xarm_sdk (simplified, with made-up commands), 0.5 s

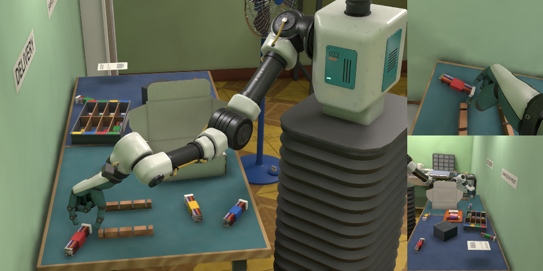R 686 -357 32, 25 7 -97, 39 -92 3, 26, tips 15 18 124, 15 73 125, 7 43 74, -10 40 66, -21 39 59. Base. Camera 1441 614 881, -70 -55 -46, -62 79 -1
arm.set_servo_cartesian([685.6, -357.4, 32.2, 178.1, -14.9, 23.3])
arm.set_gripper_position(228)
arm.move_thumb(14.9, 17.7, 124.4)
arm.move_index(14.7, 73.5, 125.1)
arm.move_middle(6.5, 43.4, 74.1)
arm.move_ring(-9.9, 40.1, 66.1)
arm.move_little(-21.5, 38.7, 59.2)
base.move(0.0, 0.0, 0.0)

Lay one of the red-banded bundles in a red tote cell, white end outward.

arm.set_servo_cartesian([685.3, -356.7, 24.1, 178.1, -15.0, 23.3])
arm.set_gripper_position(127)
arm.move_thumb(15.0, 26.6, 124.3)
arm.move_index(14.8, 66.2, 125.1)
arm.move_middle(6.5, 43.5, 73.7)
arm.move_ring(-9.9, 40.1, 65.9)
arm.move_little(-21.2, 38.6, 59.2)
base.move(-0.3, 0.1, 0.0)
